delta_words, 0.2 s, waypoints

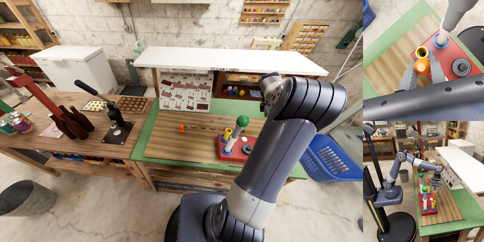R 471 471 425, 38 88 -29, -52 -6 -85, 25. Base. Camera 703, 0 73 68, 100 0 0

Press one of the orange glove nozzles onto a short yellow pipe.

R right 27 down 10 near 14 tipaway 2 cw 4 tipright 3 close 25 B500500500
